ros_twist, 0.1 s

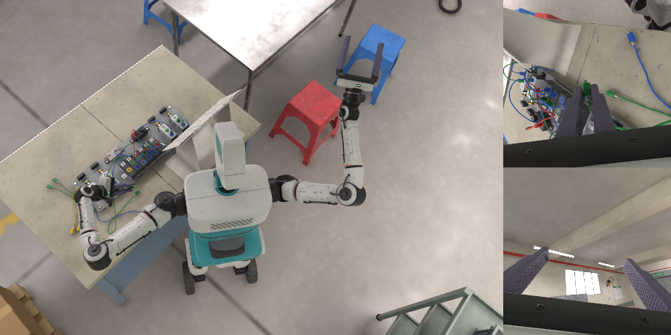R 382 -535 862, 74 -25 63, -13 -96 -23, 128. L 255 405 155, 35 -61 -71, -78 24 -58, 14. Base. Camera -562 187 1995, 41 -18 -90, -19 -98 10

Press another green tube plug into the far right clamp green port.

right_twist: {linear: {x: 0.000, y: 0.000, z: 0.000}, angular: {x: 0.00, y: 0.00, z: 0.00}}
right_gripper: {position: 0.128}
left_twist: {linear: {x: 0.045, y: 0.175, z: 0.074}, angular: {x: 0.56, y: -1.00, z: -0.93}}
left_gripper: {position: 0.000}
cmd_vel: {linear: {x: 0.000, y: 0.000}, angular: {z: 0.00}}
